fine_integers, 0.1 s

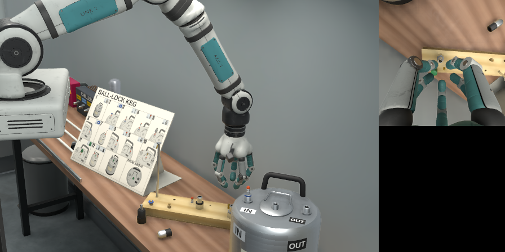R 620 123 161, -1 0 -100, -26 97 0, 36, tips 0 -26 146, 25 -8 146, 15 21 146, -15 21 147, -25 -8 146. Base. Camera 252 -1190 859, 17 92 -36, 99 -17 2
61995,12290,16092,4107,-31049,48,3626,0,-2627,14632,2498,-764,14645,1481,2115,14646,-1541,2131,14662,-2473,-781,14644,0,0,0

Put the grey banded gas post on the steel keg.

62762,13248,14875,4103,-31115,-5,3633,0,-2637,14632,2511,-759,14641,1480,2128,14642,-1553,2136,14658,-2481,-761,14651,-1,-2,1
